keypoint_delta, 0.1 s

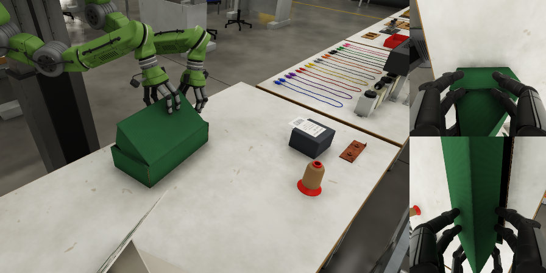R -124 517 851, 30 93 -22, -75 38 55, 63, tips 18 -40 146, 18 40 147, -18 39 147, -18 -40 147. L -43 566 941, -11 96 -24, 80 -6 -59, 50, tips 18 33 146, 18 -33 147, -18 -32 147, -18 33 146. Base. Camera 663, 2 60 80, 100 -3 0

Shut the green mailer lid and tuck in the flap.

R503504498495502503504498496t501505501i500494499m500494500r500506499 L495518498502500506508501499t500500500i500500500m500492504r500500500 B500500500
